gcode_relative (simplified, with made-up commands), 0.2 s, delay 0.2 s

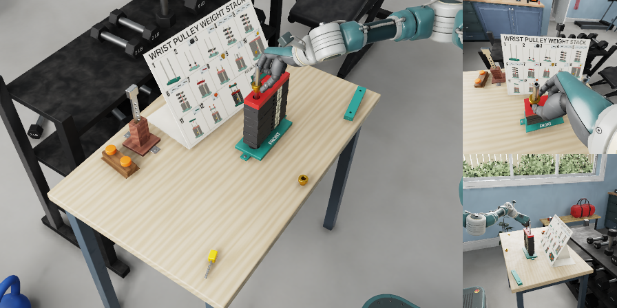R 637 -91 237, 24 43 -87, 87 -49 -1, 9, tips 15 31 124, 16 64 125, 6 45 63, -10 43 56, -22 42 51. Base. Camera 112 784 1108, 38 -54 -75, -82 -58 0

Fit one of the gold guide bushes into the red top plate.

G91 G1 X-0.3 Y0.0 Z-6.2 A0.0 B0.0 C0.0 S0.0
